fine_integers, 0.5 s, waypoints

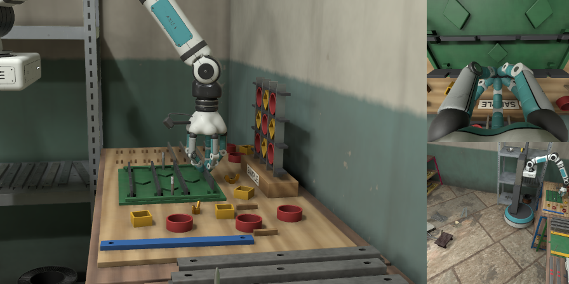R 618 -166 57, -1 -1 -100, 81 58 -2, 5, tips 0 -14 145, 12 -5 145, 6 10 144, -4 5 140, -12 -3 144. Base. Camera 400 -1490 414, 17 96 -21, 98 -17 1
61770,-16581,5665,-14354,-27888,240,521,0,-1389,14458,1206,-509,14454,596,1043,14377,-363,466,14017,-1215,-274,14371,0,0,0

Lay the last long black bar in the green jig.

61738,-16222,4696,-14352,-27874,446,0,-100,13,13657,-394,790,13154,397,-658,13377,109,-241,13425,484,-773,13471,1,-10,0
